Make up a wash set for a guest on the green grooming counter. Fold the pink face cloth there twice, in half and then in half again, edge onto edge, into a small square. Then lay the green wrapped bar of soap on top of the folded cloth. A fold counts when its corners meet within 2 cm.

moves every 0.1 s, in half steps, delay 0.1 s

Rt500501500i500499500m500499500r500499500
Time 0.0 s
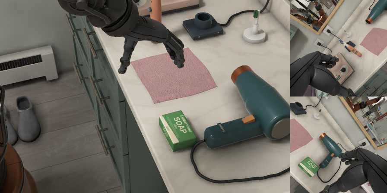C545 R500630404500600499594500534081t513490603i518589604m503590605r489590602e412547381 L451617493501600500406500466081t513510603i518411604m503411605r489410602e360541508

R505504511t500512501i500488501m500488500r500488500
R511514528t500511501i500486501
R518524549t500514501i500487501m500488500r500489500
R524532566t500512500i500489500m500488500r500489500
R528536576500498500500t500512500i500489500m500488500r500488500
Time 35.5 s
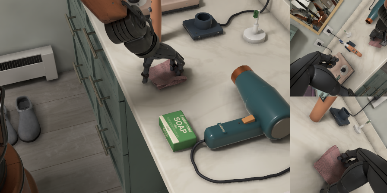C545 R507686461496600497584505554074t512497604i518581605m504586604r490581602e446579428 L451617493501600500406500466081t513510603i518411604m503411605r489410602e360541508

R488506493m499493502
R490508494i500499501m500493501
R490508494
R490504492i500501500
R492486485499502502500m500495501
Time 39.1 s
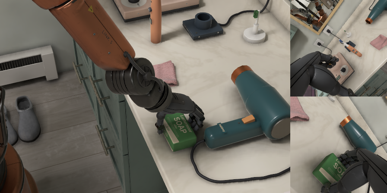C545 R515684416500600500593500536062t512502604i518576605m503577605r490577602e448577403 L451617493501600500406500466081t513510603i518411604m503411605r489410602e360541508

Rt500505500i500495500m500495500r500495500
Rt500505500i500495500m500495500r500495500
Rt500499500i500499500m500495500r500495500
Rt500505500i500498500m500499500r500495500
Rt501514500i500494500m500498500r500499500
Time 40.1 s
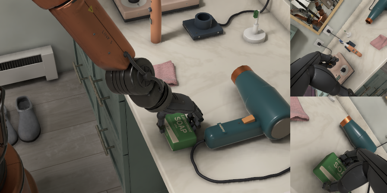C545 R515684416500600500593500536051t513508605i518571605m503571605r489570602e448577403 L451617493501600500406500466081t513510603i518411604m503411605r489410602e360541508

R500496500e499498478
R499476502e489486472
R496452511e479470474
R492438537500502500500
R486438563500506500500
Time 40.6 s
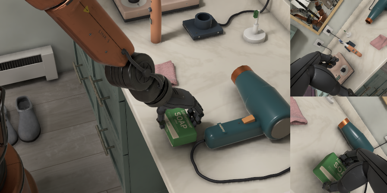C545 R515679417500600500593500536051t513507605i518571605m503571605r489570602e446574398 L451617493500600500406500466081t513510603i518411604m503411605r489410602e360541508

R481460585500510500500
R480482597500514500500
R479492602500516500500
R478496600500516500500
R478502600500516498500t499521497
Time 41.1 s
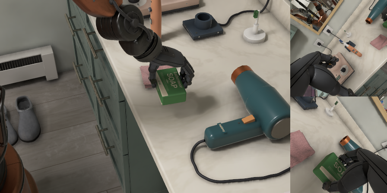C545 R510670442500600500597500524051t513507605i518571605m503571605r489570602e437567428 L451617493500600500406500466081t513510603i518411604m503411605r489410602e360541508

R480510597500514498500
R484524580
R489538556
R493542532
R495538515500500500500
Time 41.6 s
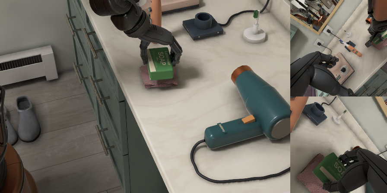C545 R506676463500600500599500517051t513507604i518571605m503571605r489571602e431573446 L451617493501600500406500466081t513510603i518411604m503411605r489410602e360541508

R497530505
R500520500
R500510498
hold
hold
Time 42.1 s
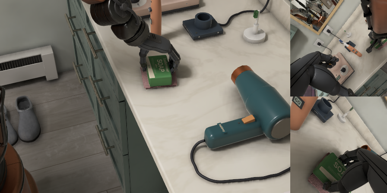C545 R506683465500600500599499517051t512507604i518571605m503571605r489571602e432579451 L451617493501600500406500466081t513510603i518411604m503411605r489410602e360541508

hold
Rt500511500i500494500m500497500r500498500
Rt500499500i500499500m500499500r500499500
Rt500498500i500502500m500502500r500502500
R500500500t500496500i500504500m500504500r500505500
Rt500493500i500509500m500509500r500509500
Ri500507500m500507500
Rt500497500i500504500m500504500
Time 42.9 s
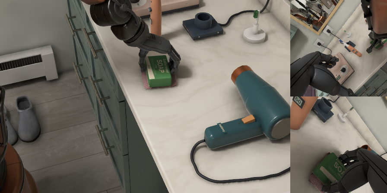C545 R505683465500600500599500517060t512502605i518575605m503575605r489575602e432579451 L451617493501600500406500466081t513510603i518411604m503411605r489410602e360541508

hold
R500486500
R500466498
R496442493
R493422481
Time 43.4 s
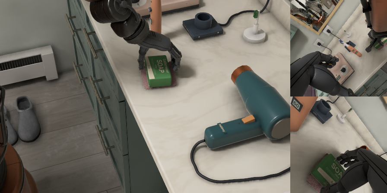C545 R506680465501600500599499516067t512499605i518579605m503579605r489580602e431576449 L451617493500600500406500466081t513510603i518411604m503411605r489410602e360541508

R488416466
R482424451
R480440443
R481458445
R483472455
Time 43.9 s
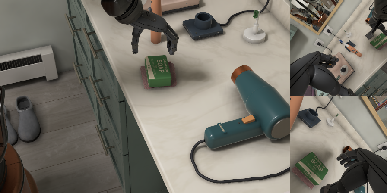C545 R502660454501600501599499516067t512499605i518579605m503579605r489580602e425560436 L451617493501600500406500466081t513510603i518411604m503411605r489410602e360541508

R488480466
R493488479
hold
hold
hold
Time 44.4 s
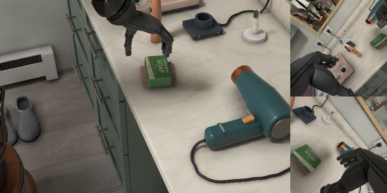C545 R499655446500600500599500517067t512499605i518579605m503579605r489580602e423554429 L451617493501600500406500466081t513510603i518411604m503411605r489410602e360541508

hold
hold
hold
hold
hold
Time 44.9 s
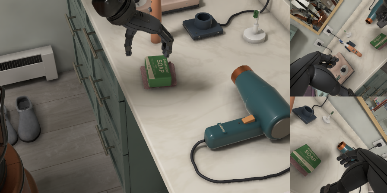C545 R499655446500600500599500516067t512499605i518579605m503579605r489580602e423555429 L451617493501600500406500466081t513510603i518411604m503411605r489410602e360541508

hold
hold
hold
hold
hold
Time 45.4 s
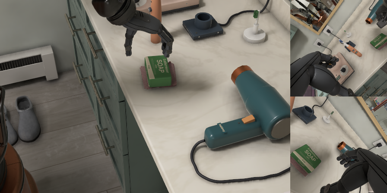C545 R499655446500600500599500516067t512499605i518579605m503579605r489580602e423555429 L451617493501600500406500466081t513510603i518411604m503411605r489410602e360541508

done
